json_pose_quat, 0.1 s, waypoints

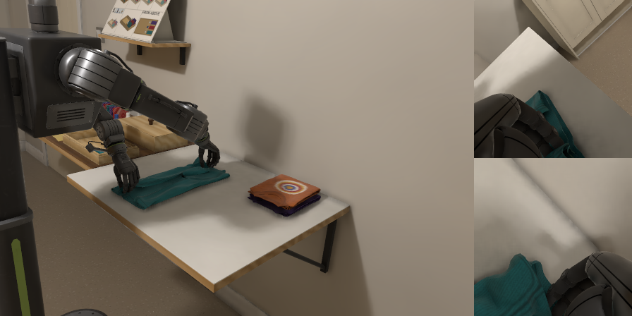R 623 17 809, -9 0 -100, 99 8 -9, 15, tips 13 26 104, 18 54 105, 3 54 105, -11 54 102, -23 55 91. L 268 30 804, 0 0 -100, 1 100 0, 12, tips 13 -28 104, 17 -54 105, 3 -53 105, -10 -49 102, -23 -51 92. Base. Camera -352 -1037 1385, 69 63 -35, 69 -72 7
{"right": {"position": [0.623, 0.017, 0.809], "rotation": [0.032, -0.677, -0.735, 0.029], "gripper": 0.015, "thumb": [0.013, 0.026, 0.104], "index": [0.018, 0.054, 0.105], "middle": [0.003, 0.054, 0.105], "ring": [-0.011, 0.054, 0.102], "little": [-0.023, 0.055, 0.091]}, "left": {"position": [0.268, 0.030, 0.804], "rotation": [0.001, -0.003, -1.000, 0.000], "gripper": 0.012, "thumb": [0.013, -0.028, 0.104], "index": [0.017, -0.054, 0.105], "middle": [0.003, -0.053, 0.105], "ring": [-0.010, -0.049, 0.102], "little": [-0.023, -0.051, 0.092]}, "base": [0.000, 0.000, 0.000]}

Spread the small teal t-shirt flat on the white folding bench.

{"right": {"position": [0.623, 0.017, 0.808], "rotation": [0.032, -0.675, -0.736, 0.033], "gripper": 0.018, "thumb": [0.013, 0.024, 0.104], "index": [0.018, 0.055, 0.106], "ring": [-0.011, 0.055, 0.102], "little": [-0.023, 0.057, 0.091]}, "left": {"rotation": [0.000, 0.004, -1.000, 0.000], "gripper": 0.011, "thumb": [0.013, -0.029, 0.104], "index": [0.017, -0.053, 0.106]}, "base": [0.000, 0.001, 0.000]}
